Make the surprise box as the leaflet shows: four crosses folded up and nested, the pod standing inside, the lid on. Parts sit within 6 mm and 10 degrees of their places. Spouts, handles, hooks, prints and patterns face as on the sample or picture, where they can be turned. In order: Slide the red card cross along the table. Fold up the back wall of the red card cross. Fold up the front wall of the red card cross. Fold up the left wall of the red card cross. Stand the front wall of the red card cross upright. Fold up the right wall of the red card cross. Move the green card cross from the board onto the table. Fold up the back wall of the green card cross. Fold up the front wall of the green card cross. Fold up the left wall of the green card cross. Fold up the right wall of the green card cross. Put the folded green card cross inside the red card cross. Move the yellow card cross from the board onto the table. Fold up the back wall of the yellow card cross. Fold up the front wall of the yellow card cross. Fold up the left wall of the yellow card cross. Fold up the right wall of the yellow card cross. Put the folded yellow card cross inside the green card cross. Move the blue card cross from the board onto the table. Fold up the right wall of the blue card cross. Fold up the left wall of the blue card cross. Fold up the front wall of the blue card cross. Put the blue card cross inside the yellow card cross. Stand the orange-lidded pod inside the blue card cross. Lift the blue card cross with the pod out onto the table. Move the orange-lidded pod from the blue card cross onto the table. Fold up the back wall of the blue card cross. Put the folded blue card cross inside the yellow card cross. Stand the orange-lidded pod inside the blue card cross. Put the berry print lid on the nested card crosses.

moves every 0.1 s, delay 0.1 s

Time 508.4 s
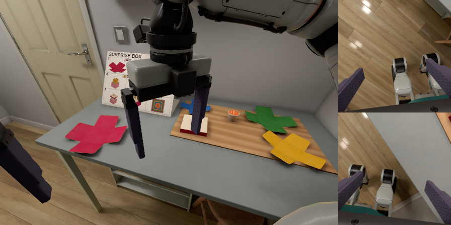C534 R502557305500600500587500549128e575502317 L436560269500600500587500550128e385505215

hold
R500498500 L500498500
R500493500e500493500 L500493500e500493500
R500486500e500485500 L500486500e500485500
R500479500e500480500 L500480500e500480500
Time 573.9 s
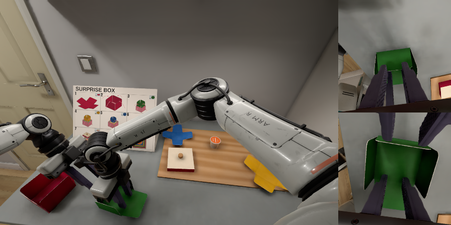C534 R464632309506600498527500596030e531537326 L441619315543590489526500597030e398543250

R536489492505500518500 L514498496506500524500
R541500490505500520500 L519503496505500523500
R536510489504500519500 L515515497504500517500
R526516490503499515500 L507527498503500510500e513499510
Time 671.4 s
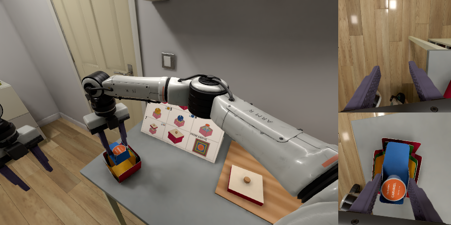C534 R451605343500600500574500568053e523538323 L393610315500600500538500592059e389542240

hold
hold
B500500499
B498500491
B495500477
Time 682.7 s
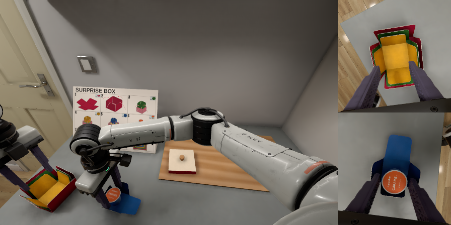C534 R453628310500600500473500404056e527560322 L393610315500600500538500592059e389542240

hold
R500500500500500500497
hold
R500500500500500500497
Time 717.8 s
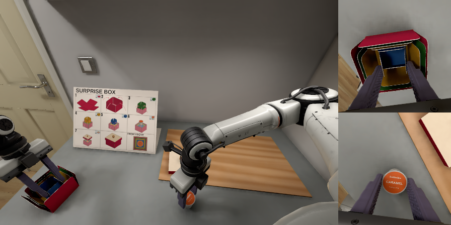C534 R517629308500600499572500570050e589545322 L398626317523597491538500593050e399553250

hold
hold
hold
hold
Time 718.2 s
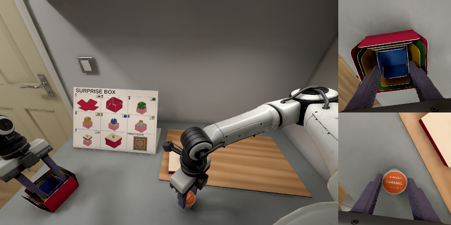C534 R517629308500600499572500570050e589545322 L398626317523597491538499593058e399553250

L499498500500500502500
L497493501501500505500
L496487501504500509500
L494482501505501513500
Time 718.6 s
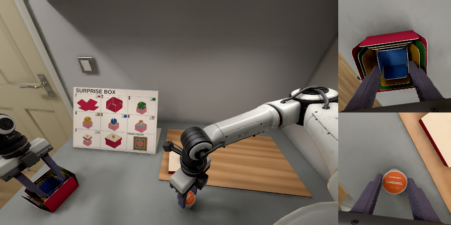C534 R517629308500600499572500570050e589545322 L397624317517598493538500593058e396551247

L494482501505501513500
L496487501504501509500
L498493500502500505468
L499495501
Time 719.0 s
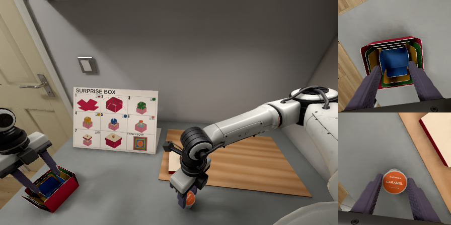C534 R517629308500600499572500570050e589545323 L395618318501600500539500592058e391547242

hold
L500499500
hold
hold
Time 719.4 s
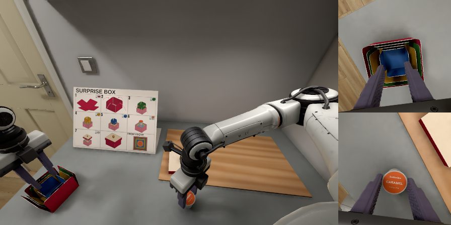C534 R517629308500600499572500570050e589545322 L395617318500600500538500592026e391547242

hold
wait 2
R500494500 L500502500
R500487500 L500503500
R500475500 L501504500e500498501
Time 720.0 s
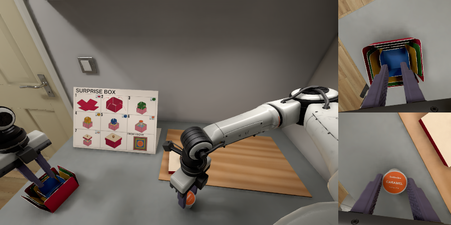C534 R517627308500600500572500570050e589544322 L395617318500600500538500592026e391547242

R498464501e501483500 L501505500e500497501
R490459505 L500509500e500502499
R479461512 L499514500e501507501
R466475519 L500518500
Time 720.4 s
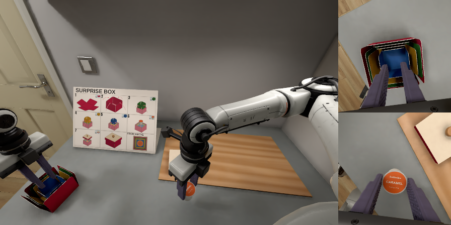C534 R515613309500600500572500570050e589538323 L395619318500600500538500592026e391546243

R457489524 L500517500
R453497525500501500500 L500513500
R452500525e455497509 L500507500500500500533
R453501526e456498506
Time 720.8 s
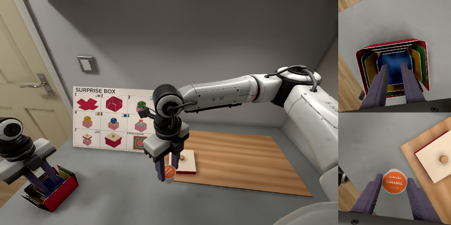C534 R498605318501600499572500569050e572534328 L395626318500600500538500592026e392550243

R453501527e456500503 L500499500
R452501526e454501500 L500492500
R452501526 L500483500
R453501526501501501500 L500472500
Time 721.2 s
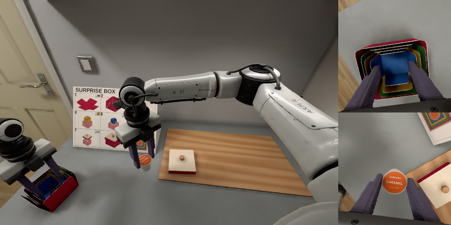C534 R474605331501600499572500569050e546534329 L395624318500600500539500592059e392548243

R456502525 L500466500
R462502522 L500472500
R470501518 L500482500
R480501513 L500492500
